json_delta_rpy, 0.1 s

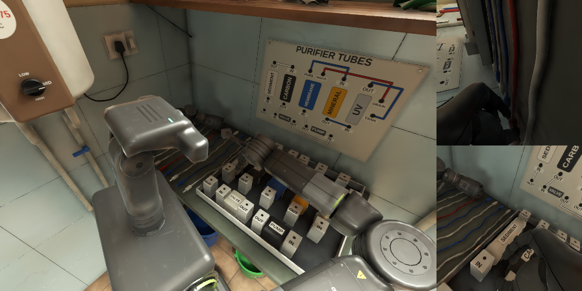R 378 118 1055, -17 30 -94, 88 48 0, 30, tips 15 25 124, 24 69 126, 6 69 125, -10 41 66, -21 39 60. L 582 511 915, 81 20 -55, -24 97 0, 2, tips 15 -34 124, 16 -58 126, 6 -44 69, -10 -40 61, -21 -40 55. Base. Camera 28 -249 1569, 43 63 -65, 82 -57 0

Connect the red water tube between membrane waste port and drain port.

{"left": {"position": {"x": 0.0, "y": -0.3, "z": 0.4}, "grip": 0.00, "thumb": {"thumb_x": -0.4, "thumb_y": 4.4, "thumb_z": 1.7}, "index": {"index_x": -0.4, "index_y": -4.9, "index_z": 2.4}, "middle": {"middle_x": 0.0, "middle_y": -0.1, "middle_z": -0.9}, "little": {"little_x": -0.7, "little_y": 0.0, "little_z": -1.3}}}
